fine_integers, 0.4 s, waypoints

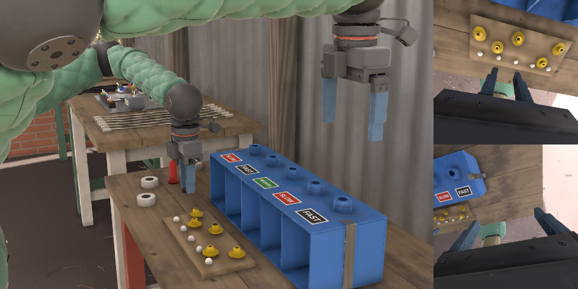R 722 -439 399, 0 0 -100, 0 -100 0, 110. L 603 38 145, 0 0 -100, 0 -100 0, 32. Base. Camera 237 -1101 611, 35 89 -29, 93 -37 -2
72155,-43893,39902,-31399,-9,39,11000,60304,3813,14460,-31403,4,8,3204,0,0,0

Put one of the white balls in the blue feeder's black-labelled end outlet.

72100,-43912,39928,-31403,-8,34,11000,59293,-109,5889,-31414,6,15,3204,4,-2,1
